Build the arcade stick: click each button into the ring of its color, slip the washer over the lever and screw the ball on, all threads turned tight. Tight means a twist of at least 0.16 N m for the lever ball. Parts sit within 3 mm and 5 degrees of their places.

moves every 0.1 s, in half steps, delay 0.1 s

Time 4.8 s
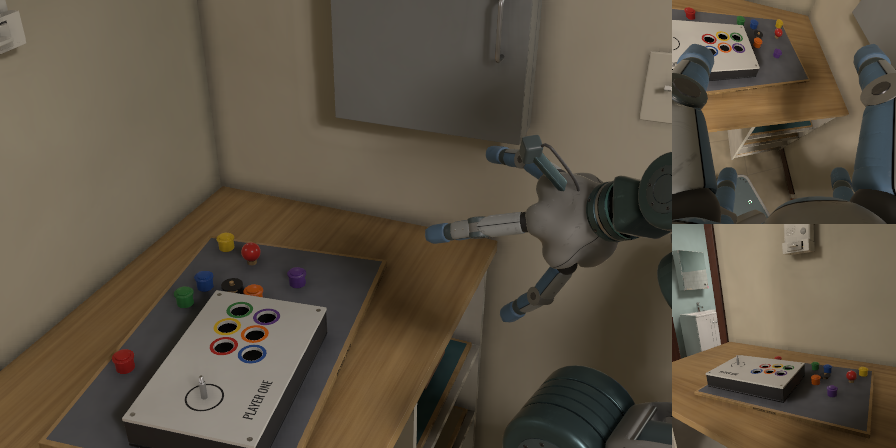C531 R544623446454555570589526538160t500407658i593500658m500593658r407500658e603636361

hold
B504500494
B515500481
B528499462
B539498446
R497500503 B545497439
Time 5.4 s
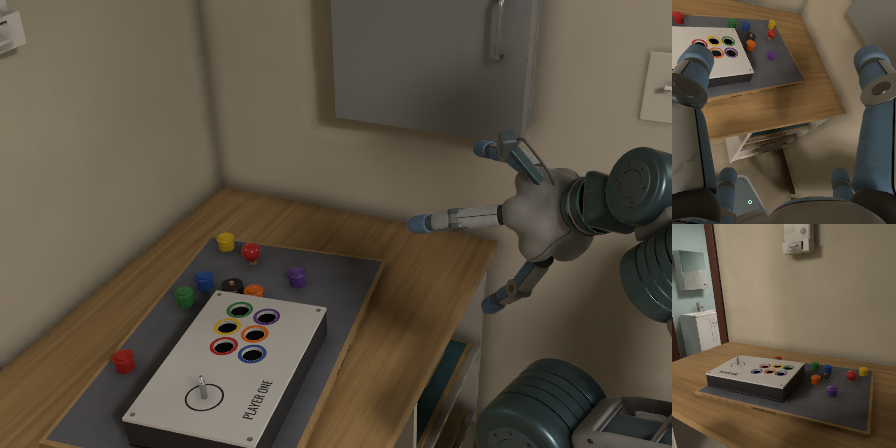C531 R536623453461555574592526529160t500407658i593500658m500593658r407500658e586636363

R500500503 B546498441
B541498449
B531499460
B518499477
hold
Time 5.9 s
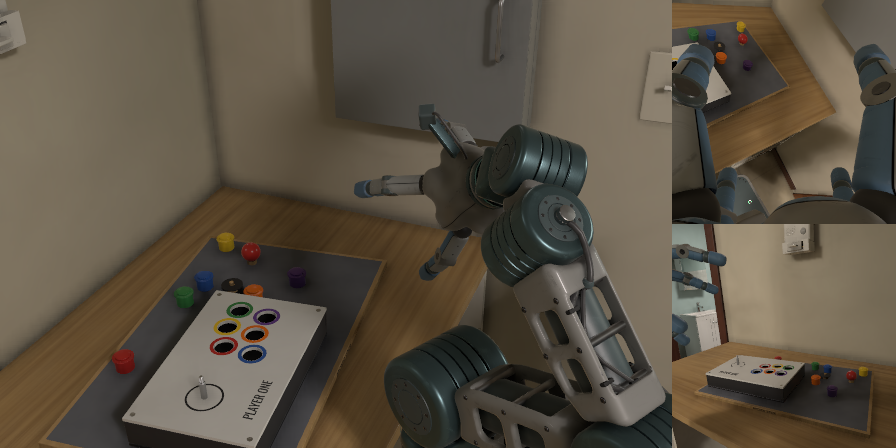C531 R525624469475555580596526513160t500407658i593500658m500593658r407500658e559636371

R504498497
R501500498
hold
hold
hold
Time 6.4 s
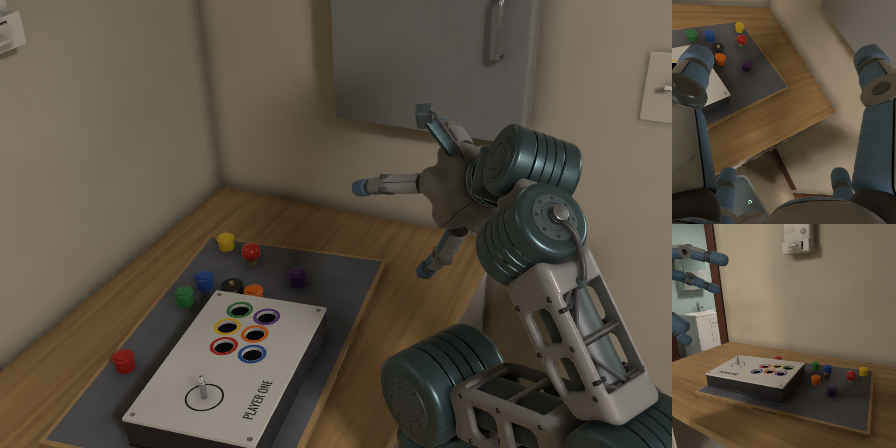C531 R525623468474555580596526513160t500407658i593500658m500593658r407500658e559636371

hold
hold
Re487508502
Re473522508
Re470528513
Re475526516
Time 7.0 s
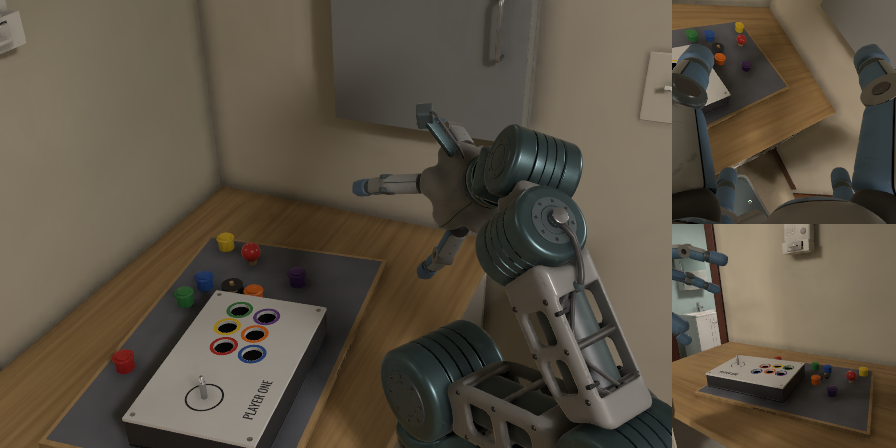C531 R525623468475555580596526513160t500407658i593500658m500593658r407500658e555640372

R496500507498498499500t500509500i491500500m500491500r509500500e485512519
R482504524496492495500t500512500i488500500m500488500r512500500e504488525
R467514546491488491500t500511500i489500500m500489500r511500500
R454532566488484489500t500511499i490500499m500490499r510500499e525458553
R444546576489482487500t500511500i489500500m500489500r511500500e525458562
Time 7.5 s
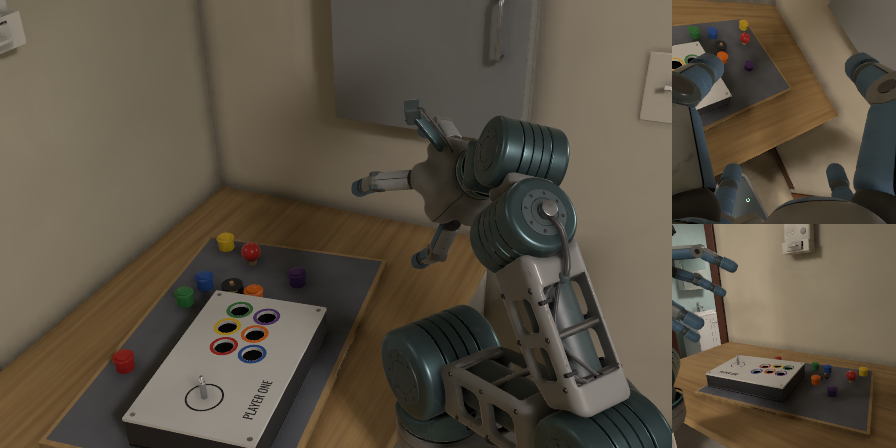C531 R521626475473560576596522517144t500419658i582500658m500582658r418500658e556635380

R443554582489482487500t500511500i489500500m500489500r511500500e529450571
R442556580489482487500t500512500i489500500m500489500r511500500e530440581
R443558578488482489500t500511500i489500500m500489500r511500500e527440591
R442560580488482489500t500511500i489500500m500489500r511500500
R443562578489482487500t500512500i489500500m500489500r511500500
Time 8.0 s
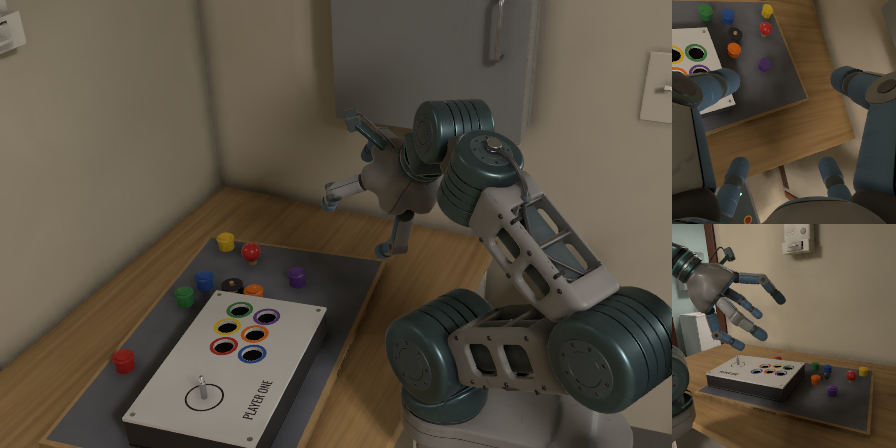C531 R505640496470571563594513530111t500436658i566500658m500566658r434500658e561619402

R444564576489482487500t500512500i489500500m500489500r511500500
R444564576489482487500t500512500i489500500m500489500r511500500
R445566575488482489500t500512500i488500500m500488500r512500500
R445568575490480490500t500512500i488500500m500488500r512500500
R447570574490480490500t500513500i488500500m500488500r512500500
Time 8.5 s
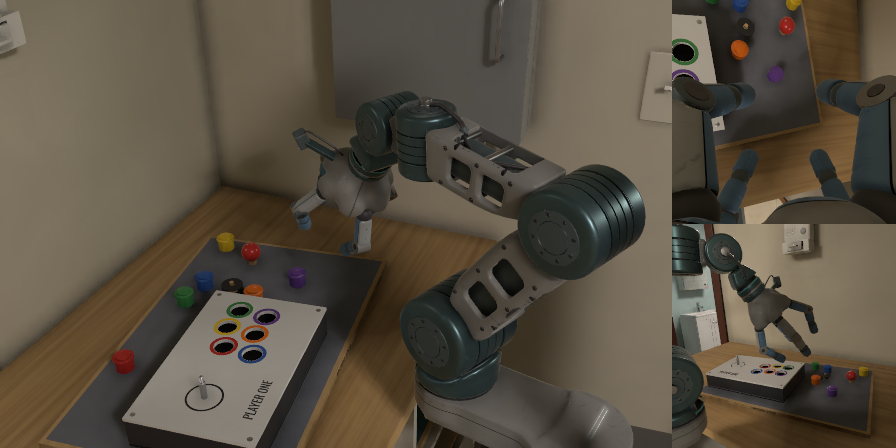C531 R491658515471582549590506544077t500454658i551500658m500551658r449500658e552600429

R448572572489482487500t500511500i487500500m500487500r513500500
R451576567489482487500t500506500i487500500m500487500r513500500
R455578560491482488500t500503499i495500499m500495499r505500499
R466572549490482490500t500511496i486500495m500486495r514500495
R475560532491484491500t500502499i496500499m500496499r504500499
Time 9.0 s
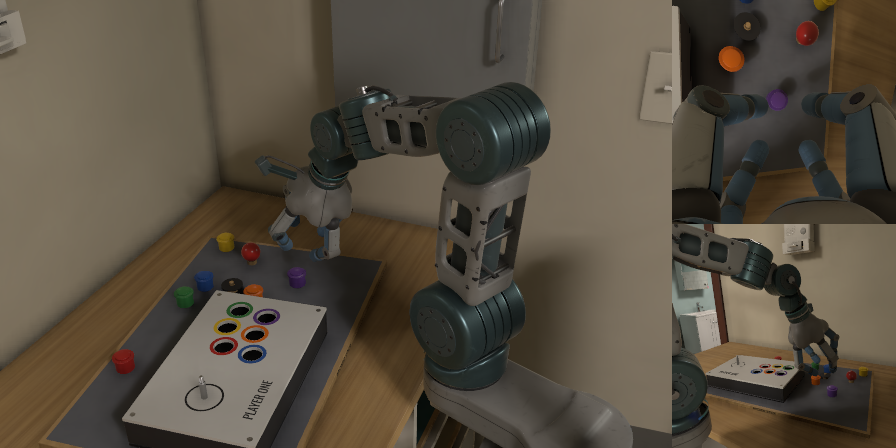C531 R478677532474590535582501557049t500467657i535500658m500535658r465500658e534593457

R488544518492488493500t500506498i488500497m500488497r511500497
R496522507t500495502i503500502m500503502r497500502
R499506502500498500500
hold
hold
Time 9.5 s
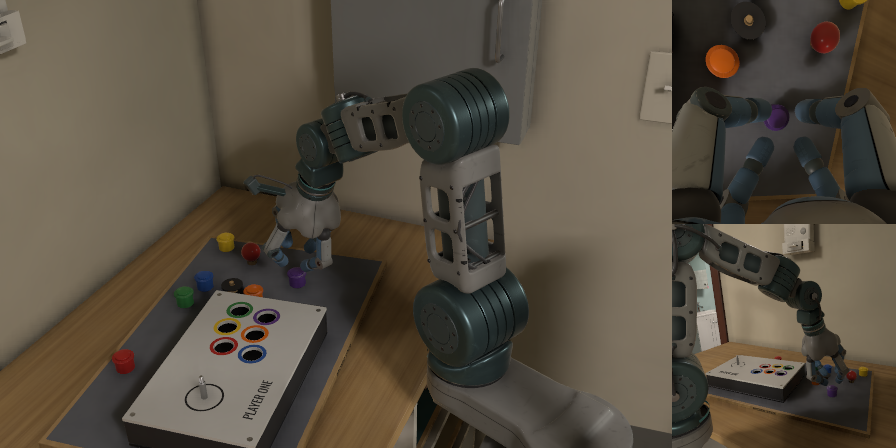C531 R476685535476593529578500563041t500469657i529500656m500529656r470500656e530594464

R498516503
R497530505
R497538505
R499536502
R500534500
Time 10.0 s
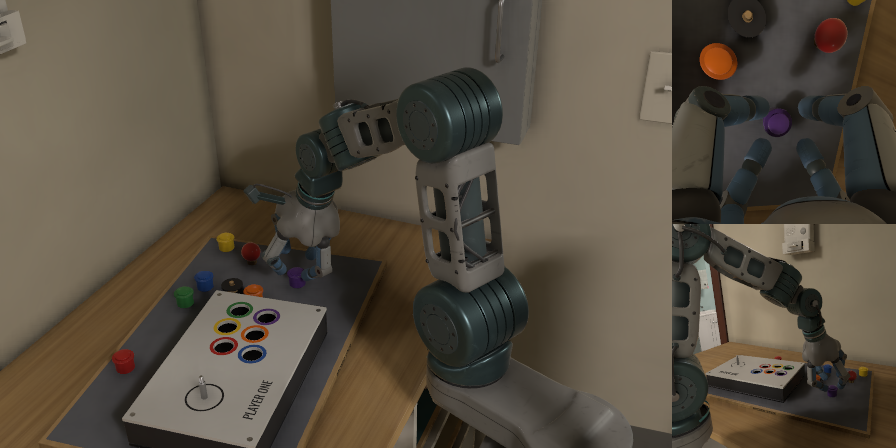C531 R475691536476593529578500563045t500468657i532500657m500532657r468500657e528595467

R500528500
R500516500
hold
hold
R500498500t500501500i498500500m500498500r501500500
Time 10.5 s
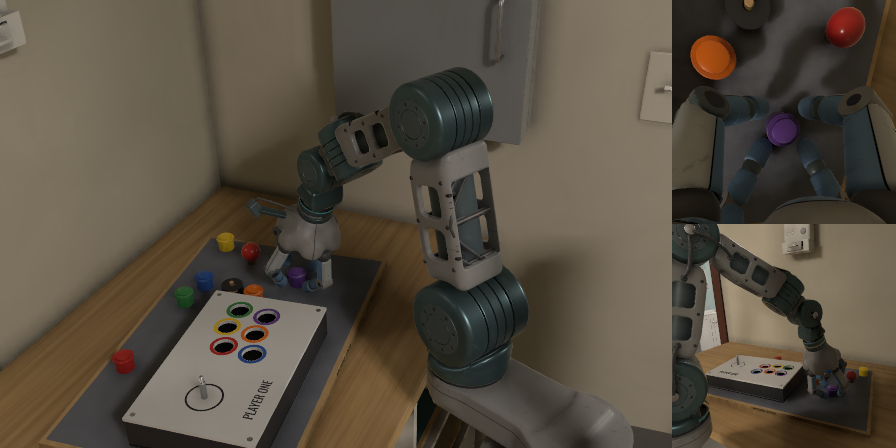C531 R475696536476593529578500563045t500468657i532500657m500532657r469500657e527595469

R500496500t500504499i493500498m500493498r506500499
Rt500506498i491500497m500491497r508500497
Rt500506498i491500497m500491497r508500497
Rt500502501i499500501m500499501r501500501
Rt500501501i502500502m500502502r498500502
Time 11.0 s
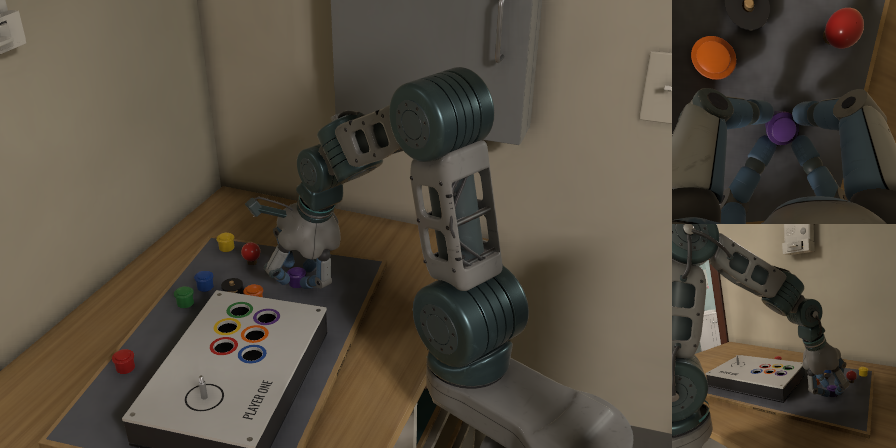C531 R475695536476592529578500563031t500473656i524500655m500524655r476500655e527595468

R500498500t500499501i501500501m500500501r500500501
Rt500504499i493500498m500493498r507500498
Rt500504498m500492497
Rt500503501i498500502m500498502r502500502
Rt500499500i503500501m500501501r498500501
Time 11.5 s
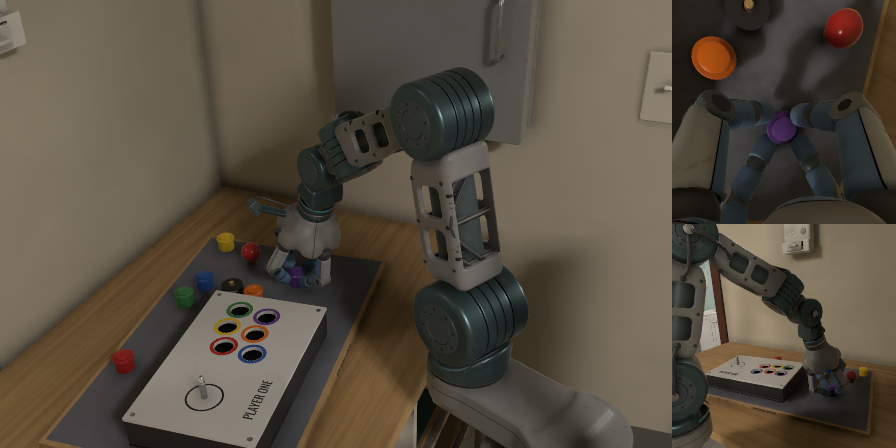C531 R475695536476592529578500563030t500474657i522500656m500523656r477500656e527595468

Rt500502499i498500499m500496499r503500499
Rt500504498i494500497m500492496r507500497
R499490497501498498500m500493496r506500497
R499470493501494498500t500505499m500493497r506500498
R496450475500490500500
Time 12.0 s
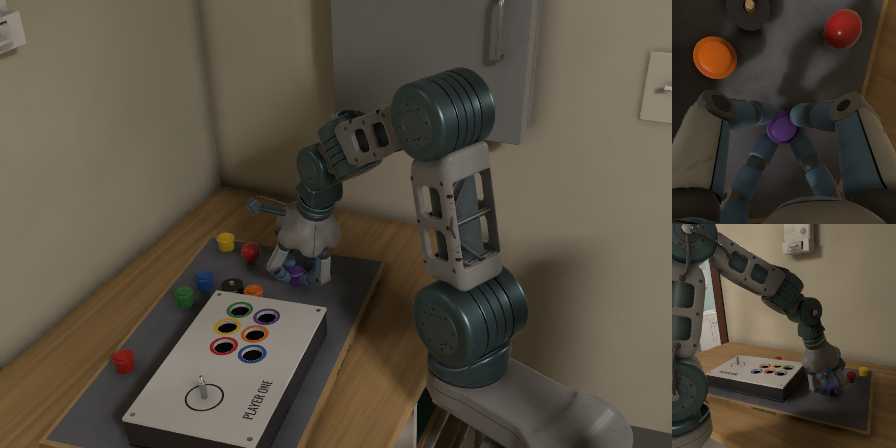C531 R475693535476593529576499564029t500475657i522500656m500523656r477500656e528595467

R491438451500488500500t500505498
R484438429500486500500m500493497
R482448417498486499500
R482462410498486499500
R481472407498486499500
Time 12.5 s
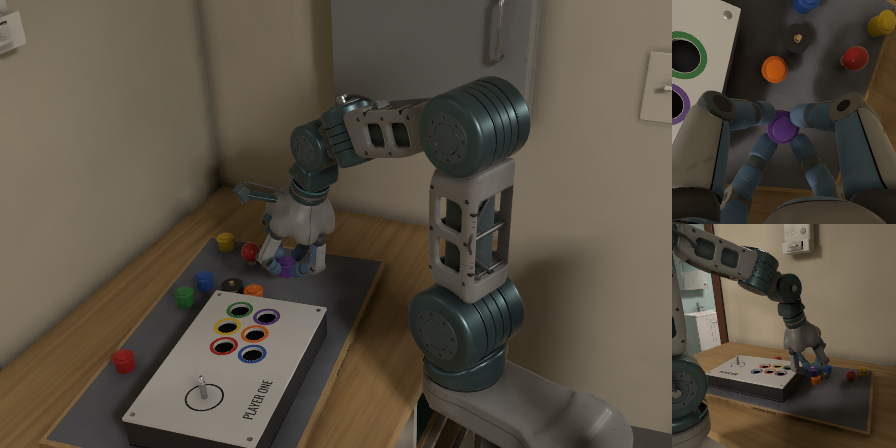C531 R472678517472592526568500573029t500475657i522500656m500523656r477500656e536593451

R479480406500486500500
R482490410498486499500
R486502423498486499500
R490514444498488499500
R492516468500492500500
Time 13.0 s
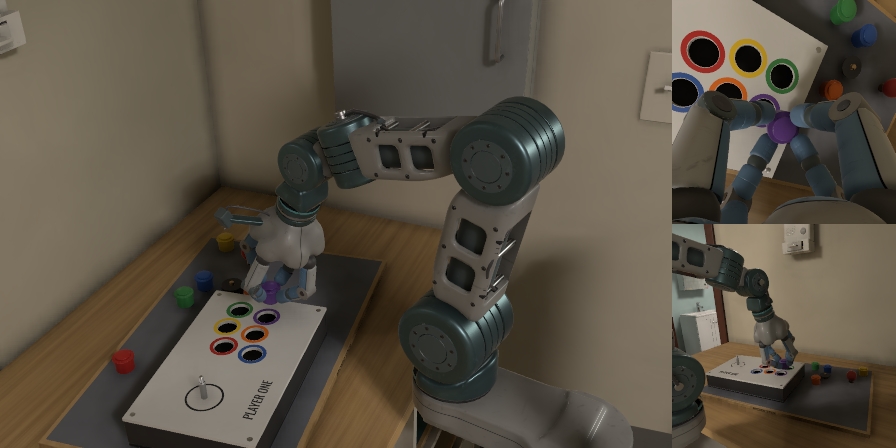C531 R467677496470593523559499581029t500475657i522500656m500523656r477500656e542595440

R496512486
hold
hold
hold
R497508505
R494516506
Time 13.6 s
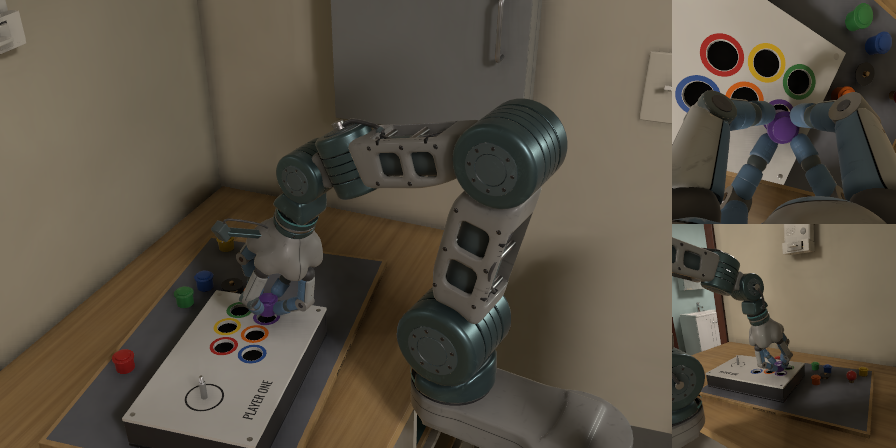C531 R467679494469593522558499582029t500475657i522500656m500523656r477500656e541595440

R495520504
R497518501
R500512500
Rm500492496r505500498
R500500500
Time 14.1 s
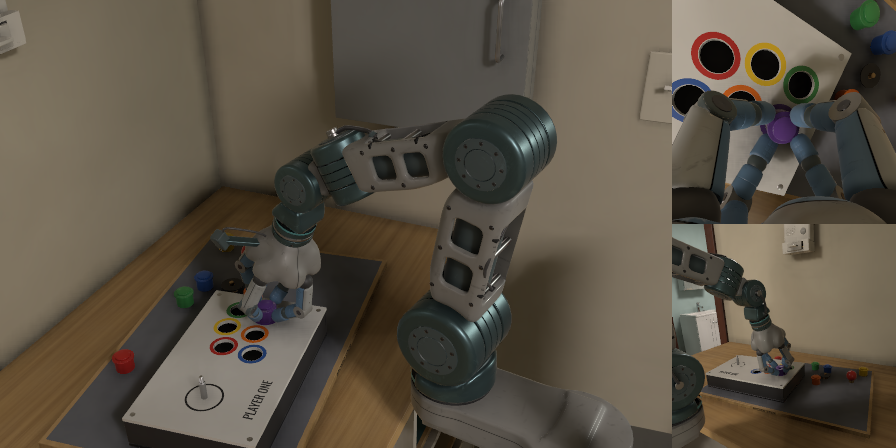C531 R466683495469593522558499582029t500475657i522500656m500523656r477500656e539594441

hold
hold
hold
R504500497t500504499i497500499m500494498r504500499
R505498496t500501500i499500500m500498500r501500500
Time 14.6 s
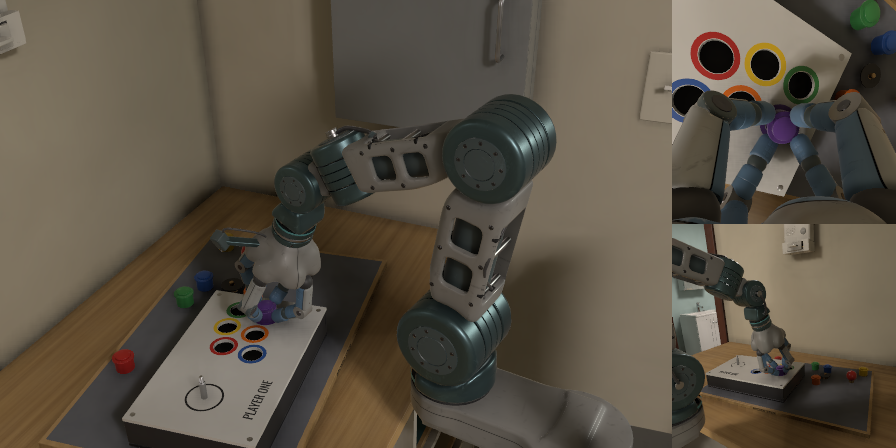C531 R466683495469593522558499582028t500475657i522500656m500523656r477500656e539594441

R506498497t500499500i501500500m500501500r499500500
R506496497t500497500i503500500m500503500r497500500
R504492497t500495500i505500500m500505500r495500500e511502501
R500488500t500499500i503500501m500502501r505500500
R495488504t500499500i503500501m500502501r510500500
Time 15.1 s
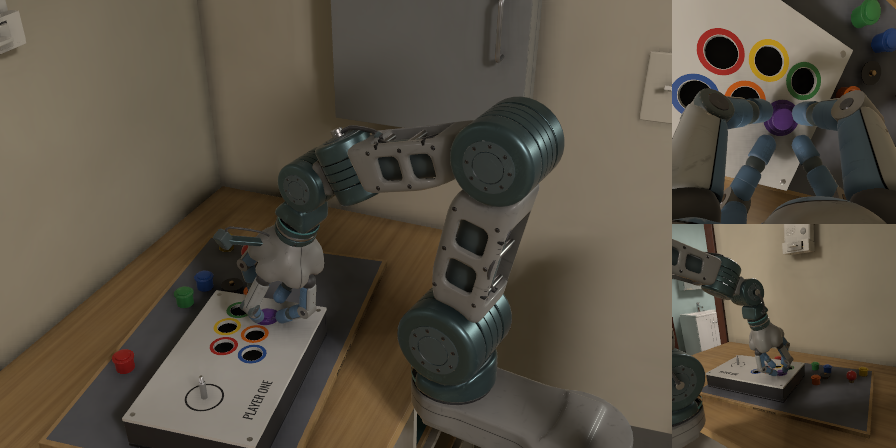C531 R467681494469593522558499582037t500471657i526500656m500527657r474500657e542595441

R489490508t500499500i503500501m500502501
R486496508t500499500i501500500m500499500r505500500
R489500508t500510496i485500494m500484493r511500493
R495506504t500504500i496500500m500496500r503500500
R499510502t500510501i491500501m500490501r502500501
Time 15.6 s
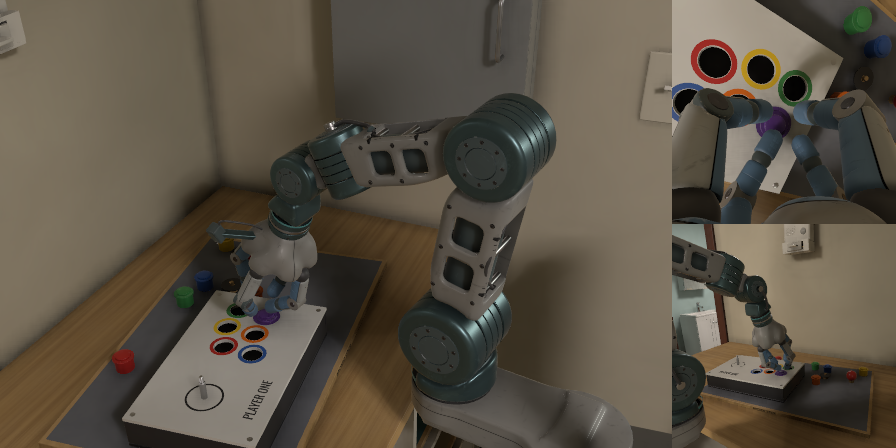C531 R465680496469593522558499582023t500477655i520500654m500519654r488500654e539594442

R500520500t500507502i495500503m500495503
R500528500t500510501i492500502m500493502r500500502
R500528500t500505500i496500500
R497530501t500505500i496500500m500497500
R497528501t500504497i493500496m500491495r499500501
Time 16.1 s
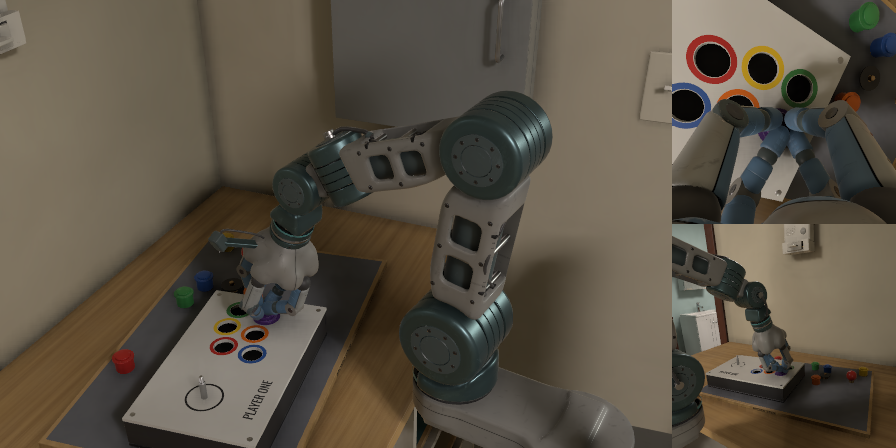C531 R465684496469592523558500582011t500485657i514500657m500515659r495500653e538594443

R499526502
Rt500503498
Rt500504498i495500497m500490495r499500501
Rt500505498i494500496m500489494r500500501
R499508502t500503499i496500498m500491496r497500502
R499480502t500495500i507500500m500501498r487500504
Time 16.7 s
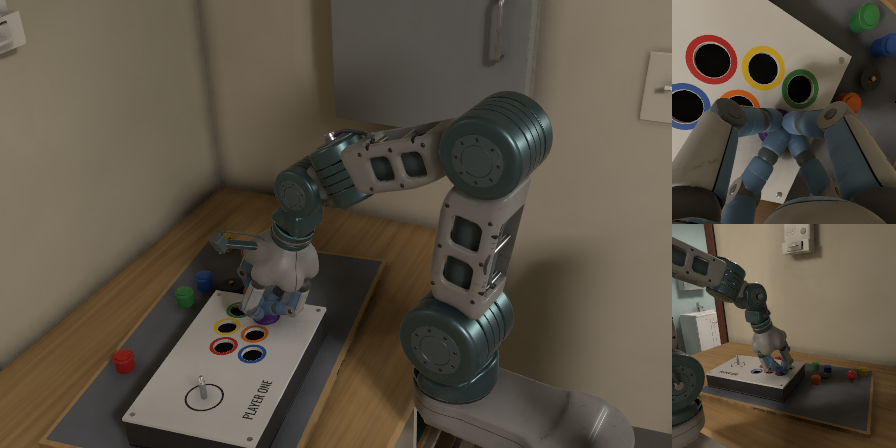C531 R465684496469592522558500582011t500485656i511500655m500515658r496500652e538594443

R487454511499504497500t500486502i518500502m500513500r476500506
R467440523497512501500t500483501i521500502m500518500r474500504
R446452539496522503500t500487501m500516501
R428472551496530503500r490500501
R420488556496532503500
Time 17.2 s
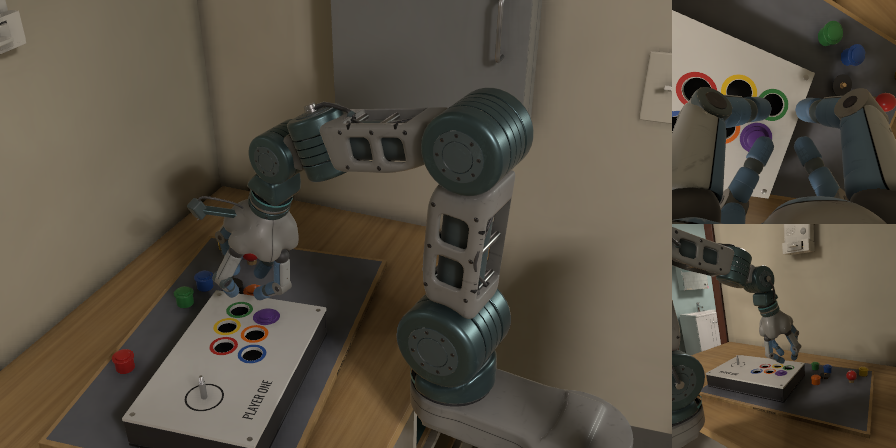C531 R455673503472593524569502573044t500468657i531500657m500531657r469500657e529593447

R417500559496532503500
R419512560496532503500
R419524558498532503500
R425536552497532505500
R435548546497532505500
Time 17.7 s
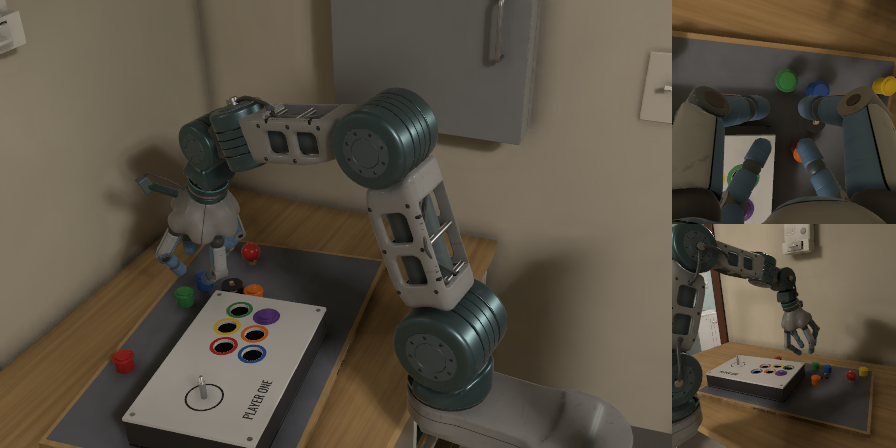C531 R434677518478594527587506550045t500468657i532500657m500532657r468500658e505600460

R453552535498532503500
R473550519500526504500
R489534508500518504500
R498516503
hold
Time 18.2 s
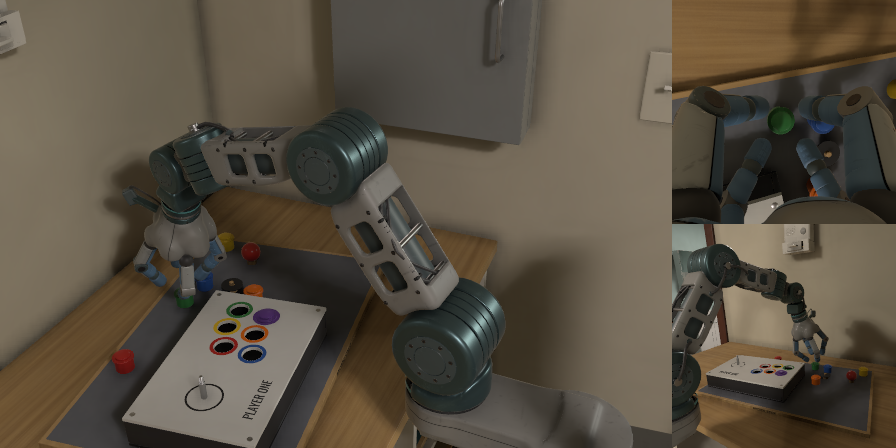C531 R427687524481594529595509531046t500468657i532500657m500532657r468500658e496606464

hold
hold
hold
hold
R502520501500502500500
R503540504
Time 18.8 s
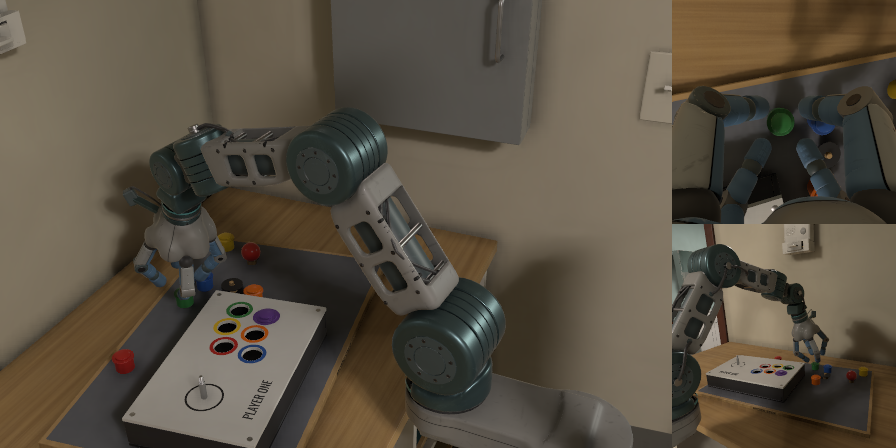C531 R427688524481594530595509531046t500468657i532500657m500532657r468500658e495606465

R501542503
R502530501
R501514498502500501500
hold
R500500500
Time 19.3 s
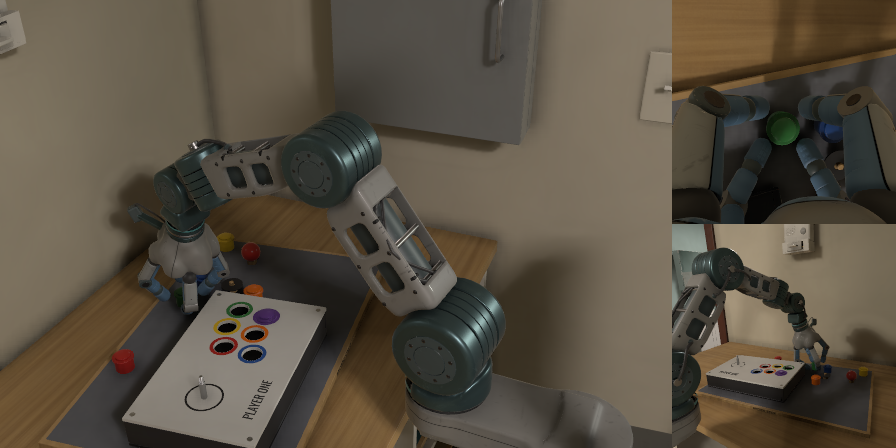C531 R427695524481594530595509531046t500468657i532500657m500532657r468500658e494607466

Rt500505500i494500500m500494500r506500500
Rt500511500i488500500m500488500r513500500
Rt500511500m500488500
Rt500502500i497500499m500496499r504500499
Rt500503498i494500497m500493496r507500496
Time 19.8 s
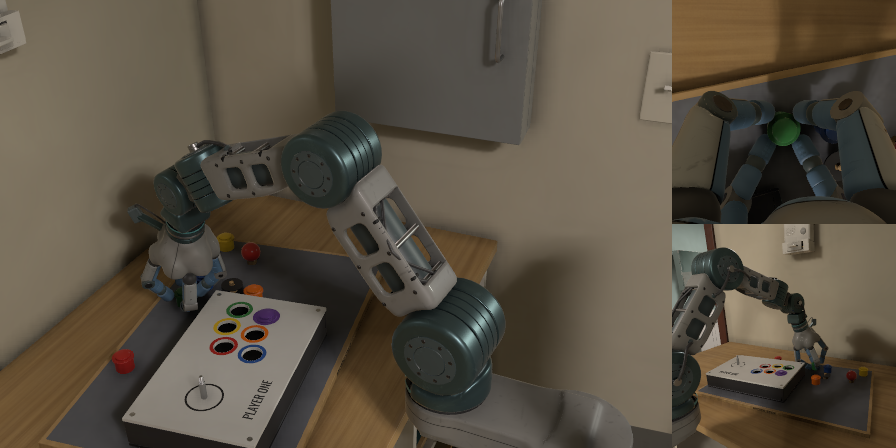C531 R427695524481593530595509531030t500476658i524500658m500525658r476500658e494607465

Rt500505497i492500496m500491495r509500495
Rm500492496r508500496
Ri493500497m500493497
hold
hold
R505476496500498500500
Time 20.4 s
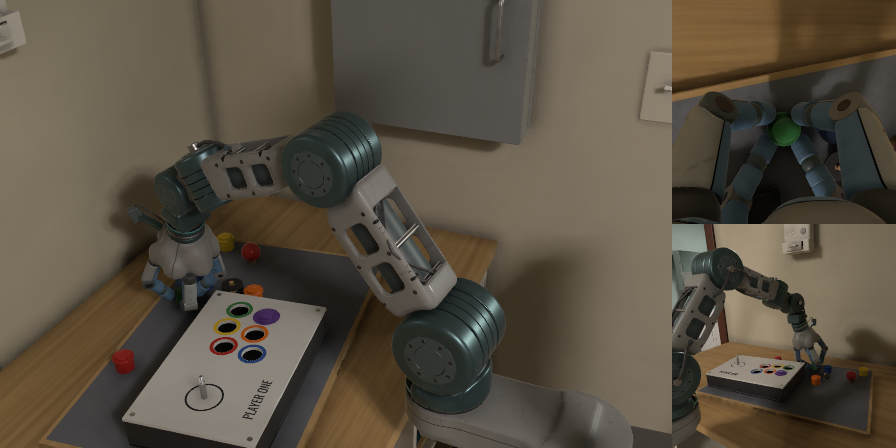C531 R427695524481593530595509531029t500476657i523500657m500524657r477500657e494607466

R513452489500494500500
R532434472499492502500
R553432454499492502500
R570440440499490502500
R576454433498490499500
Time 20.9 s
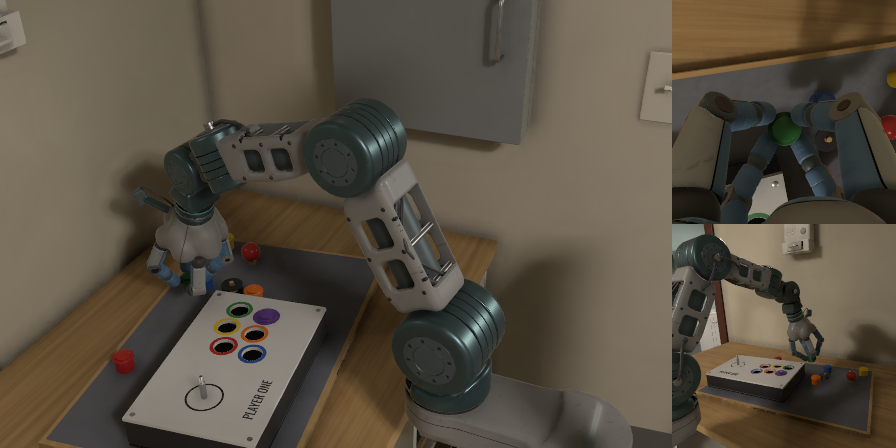C531 R435682517478593529593511536028t500476657i523500656m500523657r478500656e508598457

R577474431498490499500
R574488433497490501500e584482453
R559504448497492501500e566492468
R539516467498494499500r505499498
R519518483
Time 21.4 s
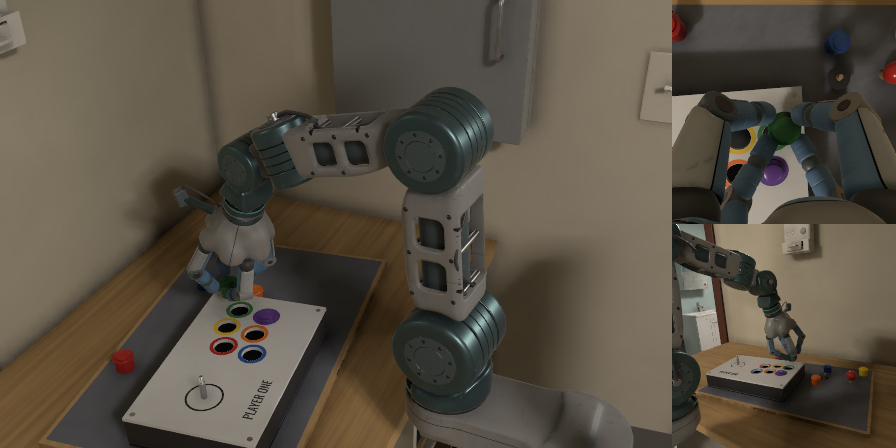C531 R453678501474593527589512543028t500476657i523500656m500523657r478500656e526593445

R506510494
hold
hold
hold
R501506498501500507500
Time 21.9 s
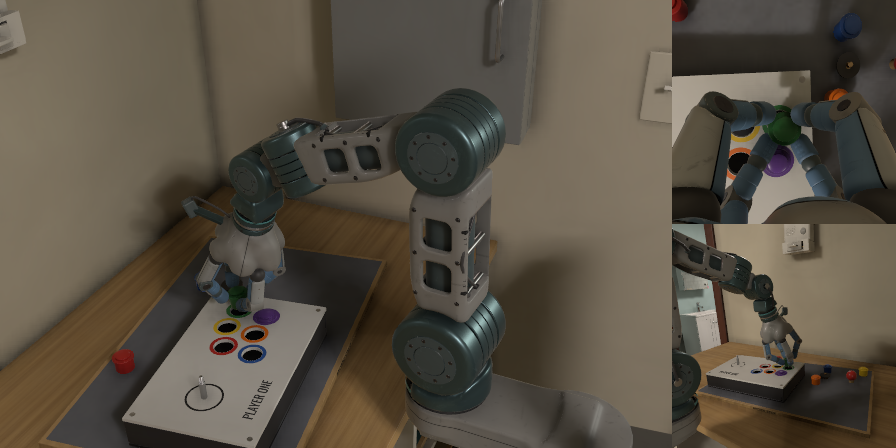C531 R454680500475593526589512544028t500476657i523500656m500523657r478500656e527593445

R502512497503500515500
R503516499t500504498i495499498m500495498r504499499
R501516498i497499499m500496499r502499500
R500512500i497499499r502499500
R500506500t500503499i497499499r503499499
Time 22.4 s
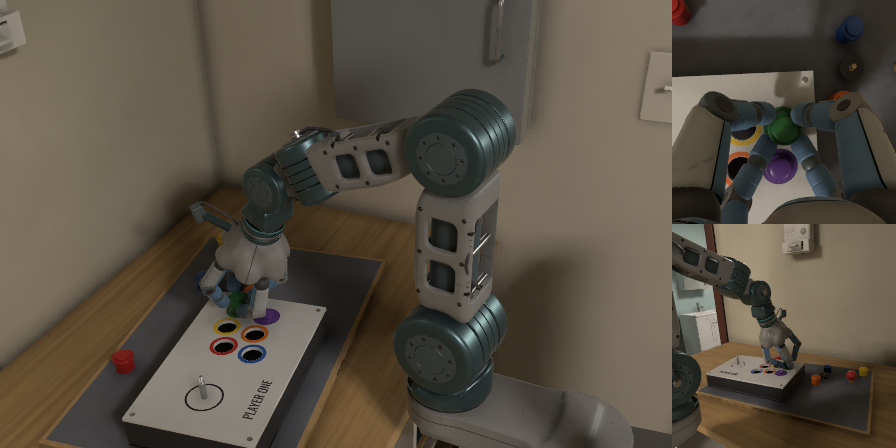C531 R454683500469591527588517544029t500476657i523500656m500524657r477500657e529593444

Ri496499499m500495498r503499499
hold
Rt500504498i495499497m500494497r503499498
R501500498t500502499i497499499m500497499r502499499
R504500497t500501500i501500500m500501500r500500501
